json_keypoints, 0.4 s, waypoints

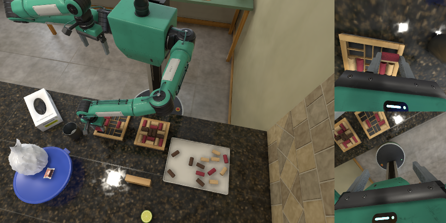R 355 -101 435, 0 0 -100, -10 -99 0, 110. L 602 -70 66, 2 -1 -100, 15 -99 1, 44. Base. Camera 886 453 1049, -47 -17 -87, -36 93 0
{"right": {"points": [355.2, -101.0, 554.6, 361.8, -36.2, 434.6, 348.3, -165.5, 434.5]}, "left": {"points": [599.8, -69.6, 185.7, 607.4, -101.9, 66.0, 597.5, -38.6, 65.5]}, "base": [0.0, 0.0, 0.000]}

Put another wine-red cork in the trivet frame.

{"right": {"points": [355.3, -100.7, 554.6, 361.9, -36.1, 434.6, 348.3, -165.4, 434.6]}, "left": {"points": [600.2, -66.9, 185.8, 607.5, -97.2, 66.0, 598.2, -37.9, 65.5]}, "base": [0.2, 0.2, 0.000]}
